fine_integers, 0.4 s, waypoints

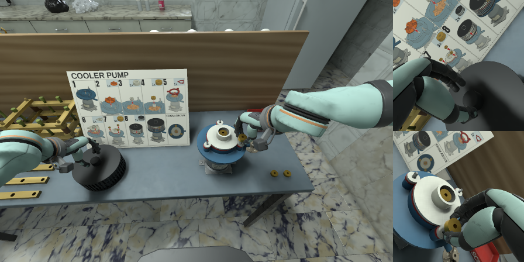R 431 -152 190, 1 0 -100, 93 37 1, 16, tips 13 25 104, 19 55 105, 5 54 105. L 437 327 99, 0 -1 -100, -99 16 0, 36, tips 13 -15 105, 20 -63 106, 5 -63 105. Base. Head -2 41. Camera 149 -3 552, 65 -3 -76, -4 -100 1
43093,-15221,19033,17568,25920,39,1639,1316,2518,10429,1911,5480,10509,483,5353,10472,43693,32673,9943,20265,-23928,26,3575,1263,-1500,10477,2010,-6325,10562,530,-6345,10483,0,0,0,-410,7168

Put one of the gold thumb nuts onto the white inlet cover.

43100,-15250,18397,17570,25922,32,151,1512,4388,9814,1777,4363,10131,476,4693,10210,43703,32669,9945,20266,-23931,30,3577,1262,-1511,10480,2006,-6320,10564,530,-6396,10460,2,0,0,-403,7167
